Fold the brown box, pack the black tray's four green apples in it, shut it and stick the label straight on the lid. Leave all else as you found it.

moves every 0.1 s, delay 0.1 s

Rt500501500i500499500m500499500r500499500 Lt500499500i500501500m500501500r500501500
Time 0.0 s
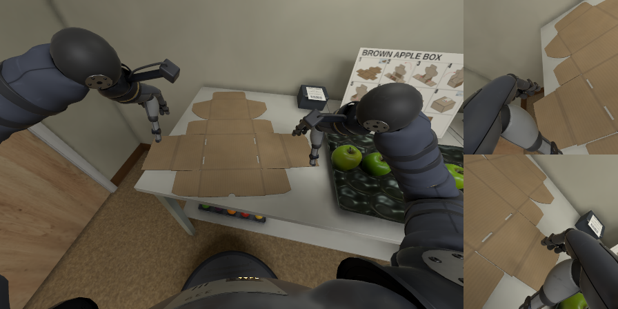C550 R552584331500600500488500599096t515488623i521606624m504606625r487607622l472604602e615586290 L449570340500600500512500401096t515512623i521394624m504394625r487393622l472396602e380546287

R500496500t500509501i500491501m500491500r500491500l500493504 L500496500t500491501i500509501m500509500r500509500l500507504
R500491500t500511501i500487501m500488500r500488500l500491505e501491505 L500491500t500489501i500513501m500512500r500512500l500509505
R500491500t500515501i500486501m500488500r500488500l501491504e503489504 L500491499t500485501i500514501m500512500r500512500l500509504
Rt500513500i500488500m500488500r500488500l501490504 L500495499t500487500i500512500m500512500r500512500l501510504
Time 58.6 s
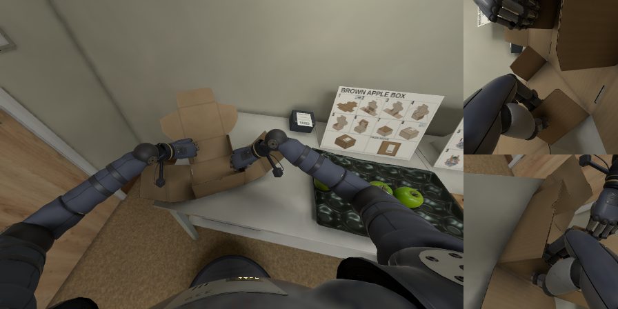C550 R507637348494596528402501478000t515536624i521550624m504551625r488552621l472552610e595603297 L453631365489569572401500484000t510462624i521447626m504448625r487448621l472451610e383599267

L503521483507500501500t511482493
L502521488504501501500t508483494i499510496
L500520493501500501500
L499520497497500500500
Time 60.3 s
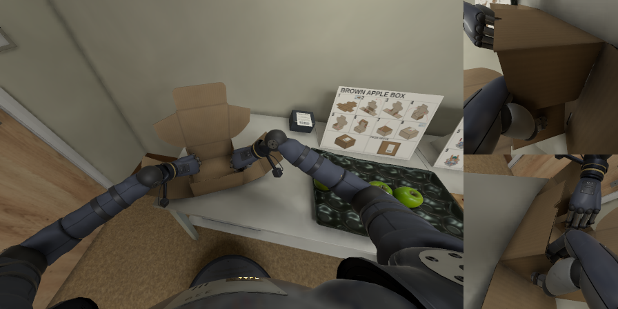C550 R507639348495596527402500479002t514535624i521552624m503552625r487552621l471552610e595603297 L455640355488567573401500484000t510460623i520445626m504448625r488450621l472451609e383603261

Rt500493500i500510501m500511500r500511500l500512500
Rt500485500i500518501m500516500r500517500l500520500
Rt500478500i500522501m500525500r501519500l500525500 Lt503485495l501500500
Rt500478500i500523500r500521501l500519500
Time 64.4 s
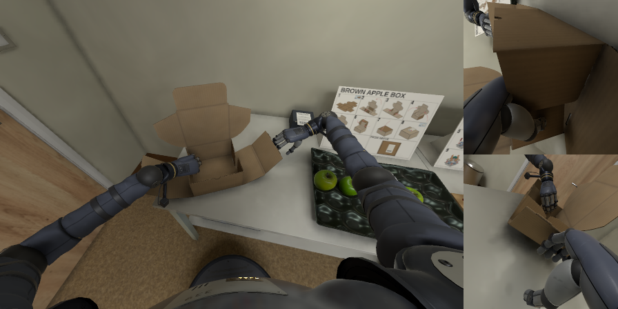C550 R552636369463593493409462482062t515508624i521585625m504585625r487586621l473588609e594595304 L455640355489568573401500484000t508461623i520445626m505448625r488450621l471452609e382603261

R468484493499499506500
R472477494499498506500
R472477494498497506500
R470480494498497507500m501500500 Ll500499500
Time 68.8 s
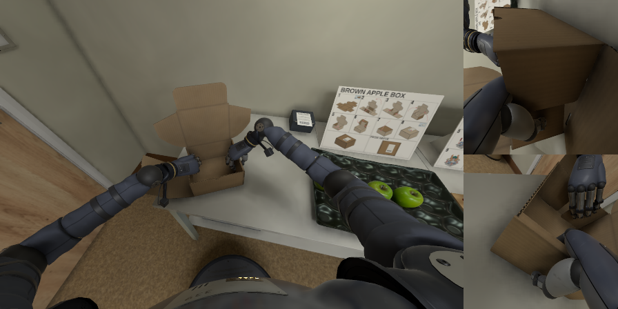C550 R505645357501600501404501473009t515538622i520561624m504561624r488563620l473562609e578601308 L455640355489568573401500484000t508461623i520445626m504448625r488450621l472451609e382603261

Rt502524490i500485495m501492497r500499500l500498500
hold
Rt503525489i499485495m500492497r500498500 Ll499500500
Rt503526488i499485494m500492496
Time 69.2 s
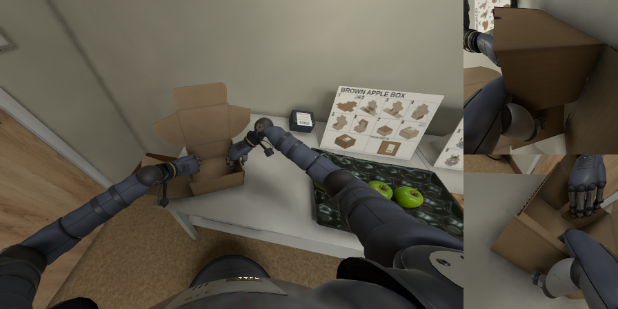C550 R505645357501600501404501473006t515539622i521559624m504560624r488562620l473560609e578601308 L455640355489568573401500484000t508461623i520445626m504448625r488450621l472451609e382603261

hold
Rt503527486i499484493m500492496r500498500
Ll502500499
Rt503529485i499483493m501491496r500497500
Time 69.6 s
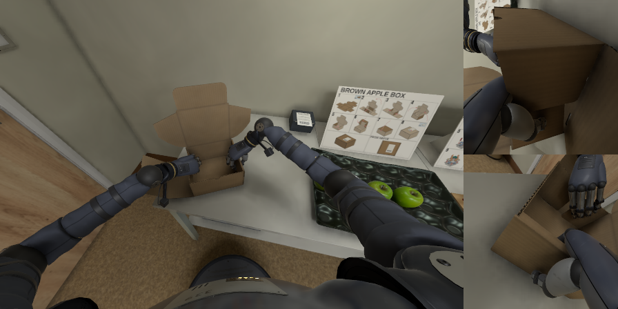C550 R505645357501600501404501473005t515539622i521559624m504559624r488560620l473560609e578601308 L455640355489568573401500484000t508461623i520445626m504448625r488450621l471451610e382603261

hold
Rt504530484i499482492r500497499 Ll499500500
Rr500496499
Lt501487496i500511496m500504499l499500500
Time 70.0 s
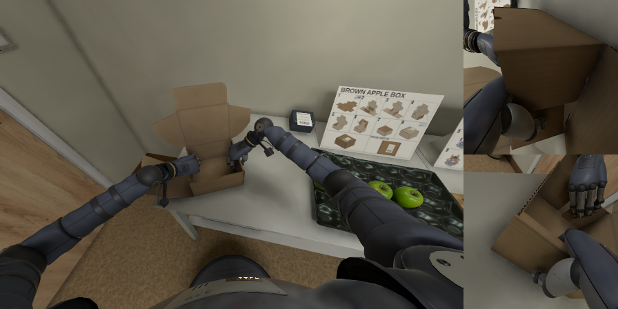C550 R505645357501600501404501473003t515540622i521558624m505558624r488558621l473560609e578601308 L455640355489568573401500484000t508461623i520445626m504448625r488450621l471451609e382603261

R498505501 Lt500494498i500505498m500502499
R498507501 Lt500501500i500499500m500499500r500499500l501500500
R498508501 Lt500502500i500498500m500498500r500498500l501498500
Lt500503500i500497500m500497500r500496500l500497500
L499496501t500504500i500496500m500496500r500495500l499496500
L499481499t503510501i500490500m500489500r500488500l499486500
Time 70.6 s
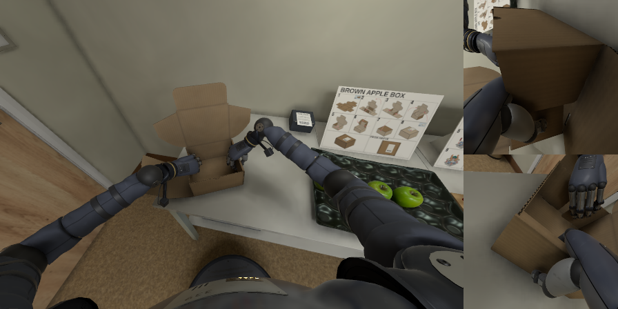C550 R505645357501600501404501473003t516540622i521558624m505558624r488558621l473560609e578601308 L455640355488569572401500484006t508464623i520442626m504445625r488446621l472448609e382602261

Rt505531482i499484492 L499464498t505518501i500483500m500486500r500484501l500476500
L500453495499500499500t505524501i501478499m500477500r500474501l500475501
L499456493494498497500t504520500i501480499l501477500
L494465492488496495500t502512500m500484500l501486500
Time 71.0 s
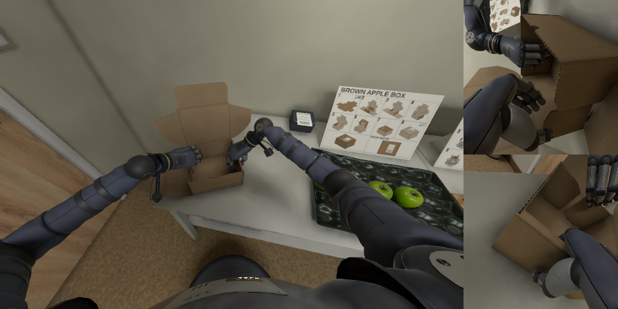C550 R505645358501600501404501473003t516540621i522558624m505559624r488558621l473560609e578601308 L455621352489571569401501483051t513487624i521420625m504423625r488422622l471420610e378596264

L492474492485495493500r500492500l502494500
L491479492484495493500t501502500i500499500l501497500
L490481492483495493500
L489482492483495493500
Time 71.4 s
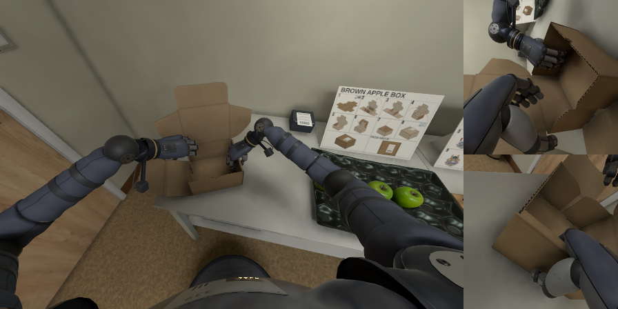C550 R505645358501600501404501473003t516540621i522558624m505559624r488558621l473560609e578601308 L451611347493586550403506475062t515492624i521415625m504415625r488414622l472412610e375589266

L482485491484496492500
L472490489484497491500
L461494487484498491500
L453498485485499491500
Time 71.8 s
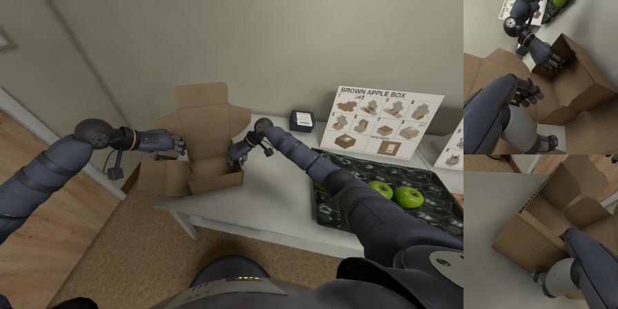C550 R505645357500600501404501473003t516540621i522558624m505559624r488558621l473560609e578601308 L440606340503596527406512468063t515492624i521415625m504415625r488414622l472412610e370582261

L449501484486500491500
L449503485488500491500
L449507486491500492500
L449511486494501493500
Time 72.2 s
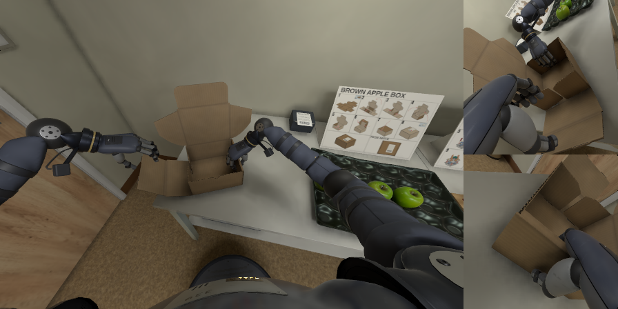C550 R505645358500600501404501473003t516540621i522558624m505559624r488558621l473560609e578601308 L418607332516598511408519465063t515492624i521415625m504415625r488414622l472412610e364575248

L450515487498501493500
Rt503530483r500496499 L452520489501501494500
L464532492501501494500e499500489
L480544496501501494500e503511495
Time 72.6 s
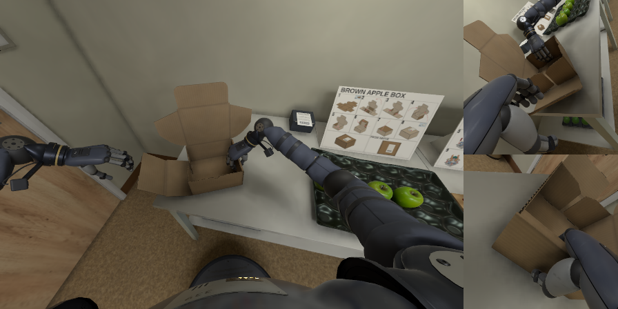C550 R505645358500600501404501473003t516540621i522558624m505559624r487558621l473560609e578601308 L398616327527596510410528467063t515492624i521415625m504415625r488414622l472412610e362573240

L494546500502500495500e505518501
L501540502501500497500
L502525502
L501510501500500500500
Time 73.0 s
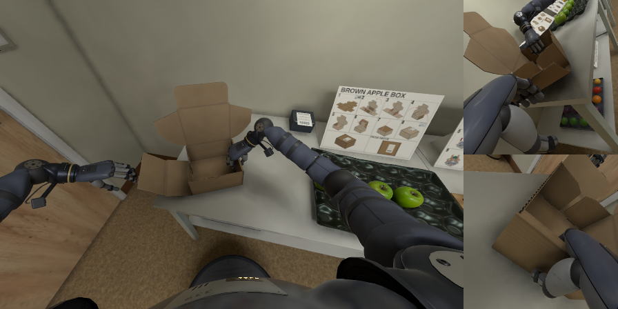C550 R505645357501600501404501473003t516540621i522558624m505559624r487558621l473560609e578601308 L397632327532594512412534468063t515492624i521415625m504415625r488414622l472412610e364580240

hold
hold
L500500502
Ri498483493r501495498
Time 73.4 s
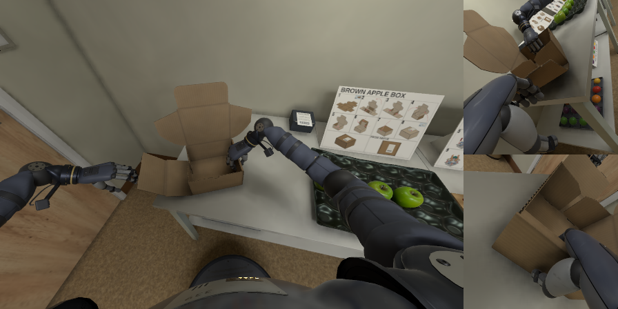C550 R505645358500600501404501473003t516540621i522558624m505559624r487558621l473560609e578601308 L397633327532594512412534467063t515492624i521415625m504415625r488414622l472412610e364580240

L504502504500500499500
L515507510500502498500
L526509516501503497500
L534507519501503496500
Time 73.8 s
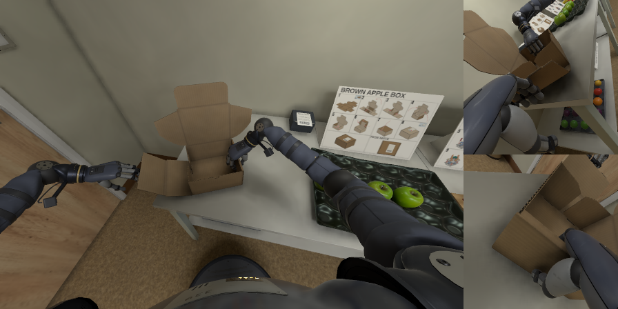C550 R505645358501600501404501473003t516540621i522558624m505559624r488558621l473560609e578601308 L404635330535593512412537470063t515492624i521415625m504415625r488414622l472412610e367585244

L537500519501503495500
L533487515502503495500
L528478510502503495500
L527477508502502494500e502500508
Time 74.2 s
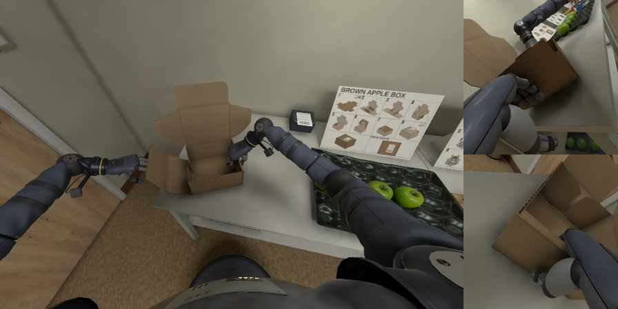C550 R505645357500600501404501473003t516540621i522559624m505559624r488558621l473560609e578601308 L419630336542590512414544475063t515492624i521415625m504415625r488414622l472412610e370590250

L528479508502502493500m500499500
L530483509502503493500
L532487511502502493500
L534491511501501493500
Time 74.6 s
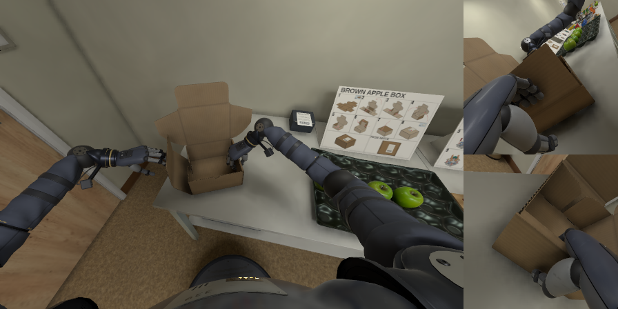C550 R505645358500600501404500473003t516540621i522559624m505559624r488558621l473560609e578601308 L432622340552585513418553479063t515492624i521415625m504415625r488414622l472412610e373593255

L535495510501501493500
L536498510501501494500
L535502510501500497500i500498500e512509513
L534509509500500502500e510505514
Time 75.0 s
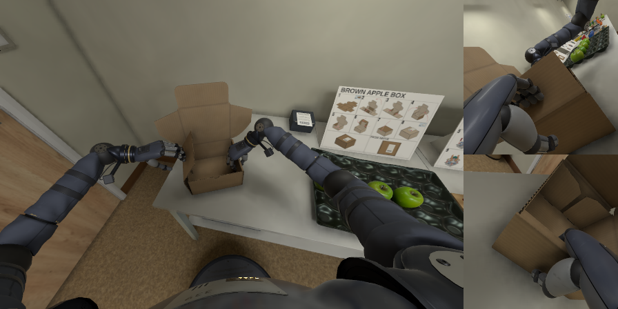C550 R505645357500600501404500473003t516540621i522559624m505559624r488558621l473560609e578601308 L449620344558580514422560481063t515492624i521416625m504414625r488414622l472412610e379598261

L530515508499500506500
L521519506498500509500
L511520504497500511500t500497500i500502500m500500501r500503500l500502500
L506517503497499513500t500490500i500505500m500503500
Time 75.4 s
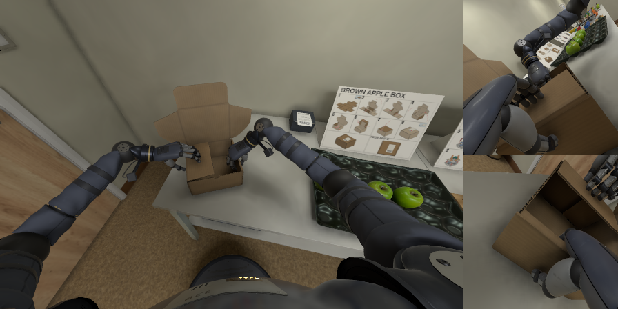C550 R505645358501600501404501473003t516540621i522558624m505559624r488558621l473560609e578601308 L458627346548587511415549480063t515492624i521414625m504414625r488414622l473413610e383599267

L503514502497499513500t500491500m500503500r500506500l500506499
L501513502496500513500t500492500i500504500m500503500r500506500
L502514502496500514500i500504500m500503500r500506500l500505500
L502513502497500514500t501495500i500505500m500503500l500503500
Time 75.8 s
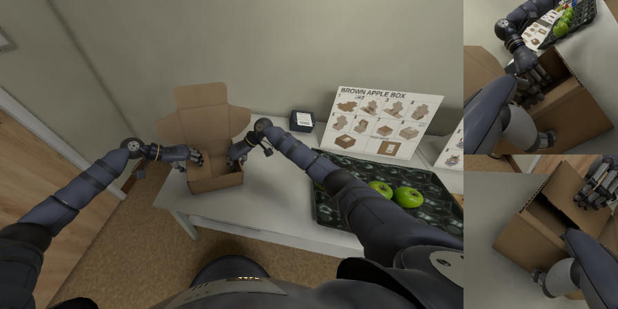C550 R505645358501600501404501473003t516540621i522558624m505559624r488558621l473560609e578601308 L458633346529595507407530477052t515485624i521419625m504417625r488421622l473419609e383595272

L501512501497500513500t501494500m500503500r500501500l500503500
L500511501496500513500i500504500m500503500r500501500l500503500
L500511501496500513500t500494499i500504500m500503500l500503500
L499511501497500511500t500494499i500505500m500504500l500503500
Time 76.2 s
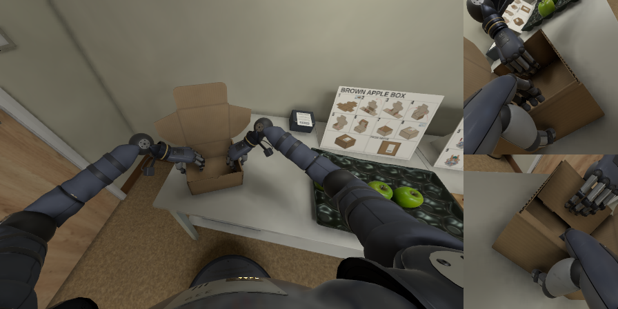C550 R505645358501600501404501473003t516540621i522558624m505559624r488558621l473560609e578601308 L457638346509600502403509476044t515481624i521423625m504421625r488423622l473423609e385593277

L499510501498500508500t500493499i500505500m500504500r500501500l500503500
L498509501499500505500t500493499i500506499r500502500l500503500
L497508501500500503500t500492499i500506500m500504500l500503500e499497502
L496509500t500491499i500506500r500502499l500503500
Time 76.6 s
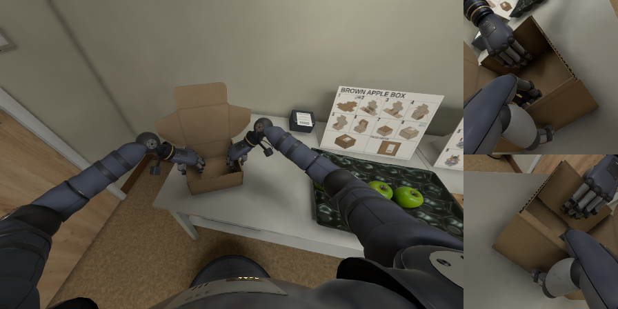C550 R505645358501600501404501473003t516540621i522558624m505559624r488558621l473560609e578601308 L456641346500600500403501476035t515476623i521427625m504425625r488424622l473427609e385591280

L496510500t500491498i500506499m500504499r500502499
L495510500t501490498i500508498m500505499l500503500
L495510500t501490498i500509498m500505499l500503500
L495510500t501491499i500509499r500501500
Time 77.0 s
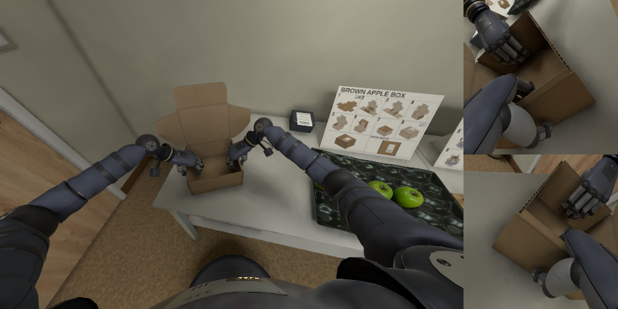C550 R505645358501600501404501473003t516540621i522558624m505559624r488558621l473560609e578601309 L455643346500600501403501476024t516470622i521431624m504430624r488426621l473430609e385592279

L495510500t501491498i500509499m500504500l500502500
L496508500t500490498i499509499m500504500r500501500l500502500
Rt503529484 Lt500490497i499510498m500505499r500501500l500503500
Lt500489497i499510498m500505499r500501500l500503500
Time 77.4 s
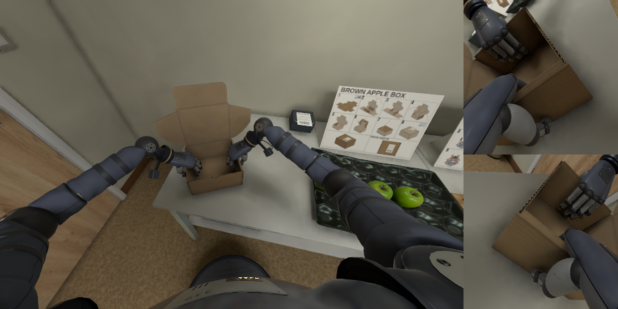C550 R505645358501600501404501473003t516540621i522558624m505559624r488558621l473560609e578601309 L454644345500600501403501476016t515465622i521435624m504434624r488427621l473432609e385592278

Lt501488496i500511497m500505499r500502500l500503500
Lt501487496i500511497
Lt501486495i500511497m500505499r500502500l500502500
L499504501499500500500t501485495i500511497r500502500
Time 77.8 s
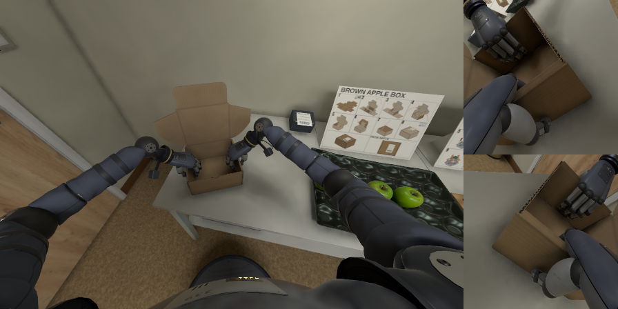C550 R505645358501600501404501473003t516540621i522558624m505559624r488558621l473560609e578601309 L454645345500600501403500476012t515464622i521438624m504436624r488429621l473435609e385592278

Lt502483494i499512496m500505498l500502500
Lt502483494i499513496m500505498r500502500
Lt502481493i499513496m500506498r500502500l500502500
L500504501t502480492i500514495r500502500
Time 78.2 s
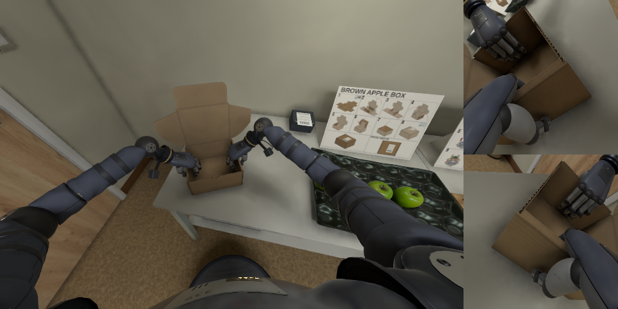C550 R505645358501600501404501473003t516540621i522558624m505559624r488558621l473560609e578601309 L453645345500600500403500477009t515463622i520439624m504438624r488431621l473437609e385592278

hold
Lt502478491i500515495m500506498r500502500l500501500
Lt502477490i499515494r500503500
Lt503476489i499516494m500507497l500501500
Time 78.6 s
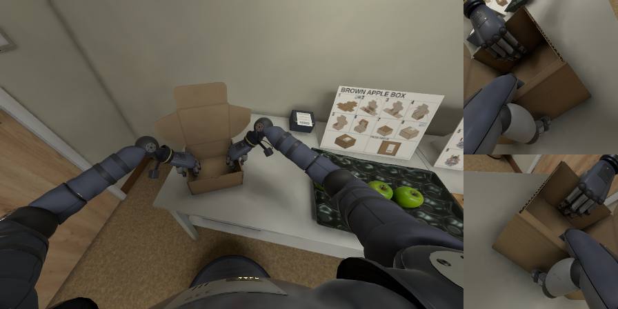C550 R505645358501600501404501473003t516540621i522558624m505558624r488558621l473560609e578601309 L453645345499600500403499477007t515462622i521441624m504439624r488434621l473439609e385592278

Lt503475488i499517493m501507497r500503500l500502500
R501509500t502526488i498485494m500493497r500496498 L501505501r500503499
R501512500t501520491i498488495m500495497r500497499e501501498 L501510501t502478491i499514495m501506498r500502500
R501516500t501516494i499490497m500496498 L501514501t501483494i499512496m500504499
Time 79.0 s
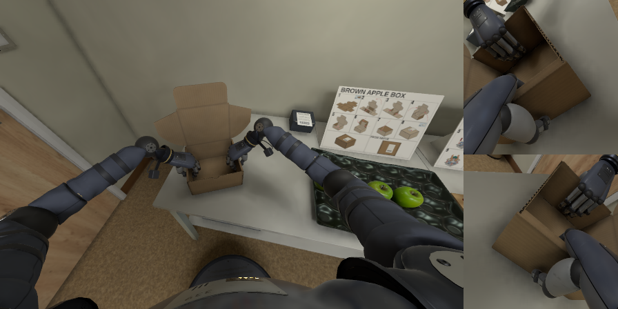C550 R505645358501600501404501473004t516540622i520558624m505558624r488558620l473560609e578601309 L453645346499600501403499477005t515461622i521442624m505441623r488437620l473441609e385592278

R501520500t502516494i500493497m499498499r500499500 L501519501t501485495i499509497m500502499
R501522500t502514495i500494498 L501522501t502485495i500506498
Rt501513495i500495498m500499500 L500522501t502486495
R502522500t501512496i500496499 Li500503499m500499500
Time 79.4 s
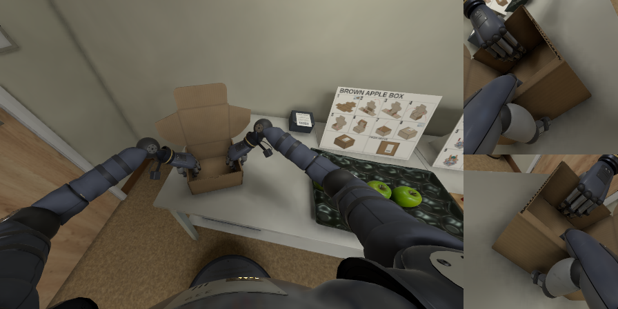C550 R504646359500600502404501474005t516539622i520558624m504558623r488558621l472560609e578601310 L453646347499600502403500476005t516463623i520444623m505443623r488437621l472441609e385593280

Lt501487496
Rt501511496 Lm500499501
Li500503499
Rt501511496i500497499 Lt501487496
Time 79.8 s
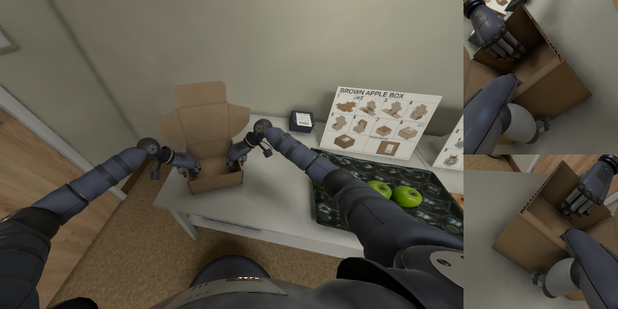C550 R504646359500600502404501474005t516538622i521558624m505558624r488557621l472560609e578601310 L453646347499600503403500476006t516464623i520444623m505441624r488437621l472441609e385593280

hold
Lt501488496
Rm499500500
Li500502499
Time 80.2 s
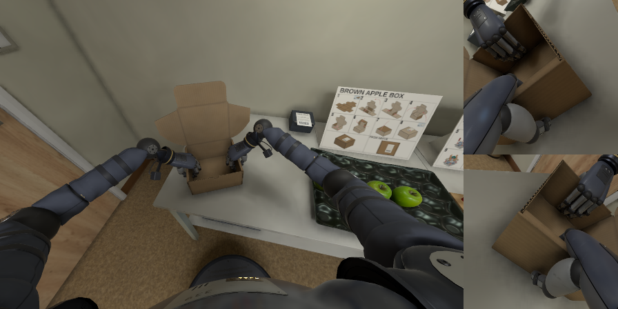C550 R504646359500600502404501474005t516538622i521558624m504558624r488557621l472560609e578601310 L453646347499600503403500476006t516464623i521444623m505441624r488437621l472441609e385593279

hold
R502518501
R502514501m501500500 L500522500
R502511500 L500524500
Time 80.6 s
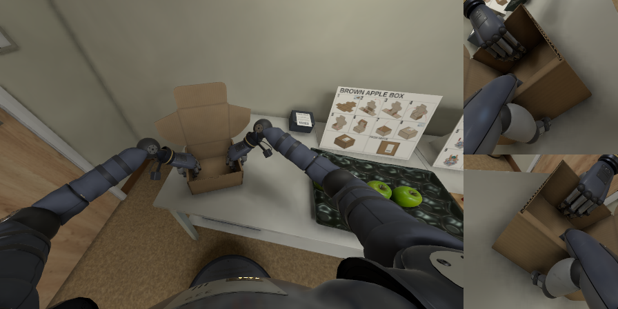C550 R504646359501600502404501474006t515538622i521558624m504559624r488558621l472560609e578601310 L453646347499600503403500476007t516464623i521444623m505441624r488437621l472441609e385593279

R502510501 L499526500
L499528499
Ri500495499m500498500l500499500
Li500502500
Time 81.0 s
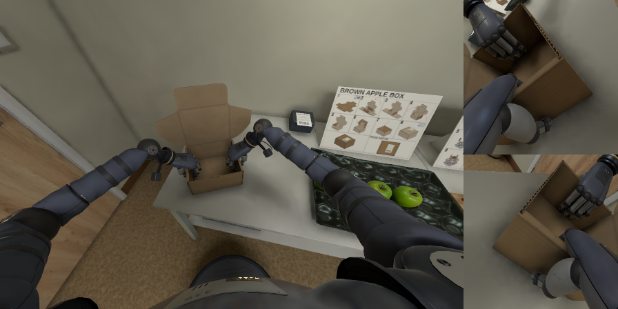C550 R504646358501600501404501474006t515538622i521558624m505559624r487558621l472559609e578601310 L454647347499600504403500476007t516465623i521444623m505441624r488437621l472441609e385593279

hold
R501513502t502512496 L499525498
R501518502l501499500 L498521498
R501523502 L498516498
R502527501 L499511499
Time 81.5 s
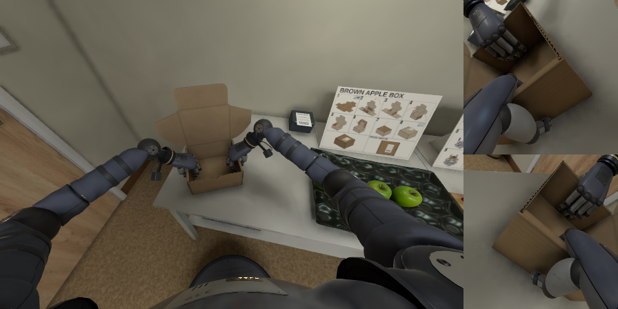C550 R504646359500600502404501474005t516538622i521557624m504558624r488557621l472558609e578601310 L453647347499600503403499476007t516464623i521444624m505441624r488437621l472441609e385593279

R502528500 L499508500
R503528500 L500508500t501487496i500504499m500501500l500501500
Rt500513496 L499508500
R503527500 Lt502486496m500502500
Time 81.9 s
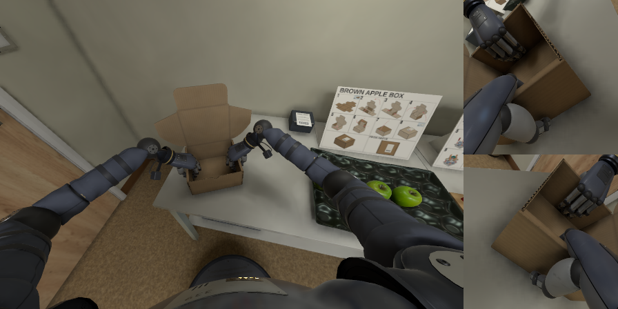C550 R504647359500600503404501474005t517537623i521557624m504558624r488557621l472558609e578601309 L453647346498600502403499477006t515464623i521443624m505442624r488437621l472441609e385593279

R503526500 L499509501i500505498l501501500
R504521500 L500514502i499506498
R503518500 L500517502t502486495
R503518500 L499517501
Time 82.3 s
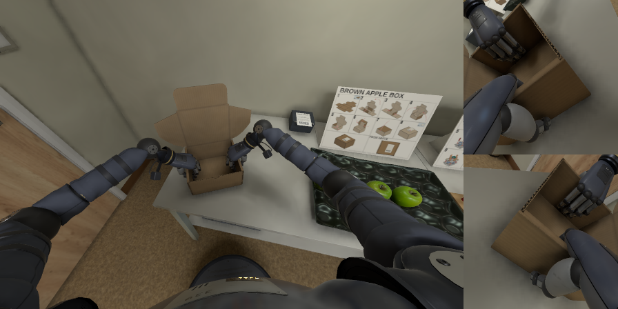C550 R504647359500600503404501474005t516537623i521557624m504558624r488557621l472558609e578601310 L454647347499600502403499476006t516464624i521444624m505443624r488437621l472443609e385593279

hold
hold
R504514504497501500500 L500513508497502499500
R506510508497503500500 L503509517497504499500
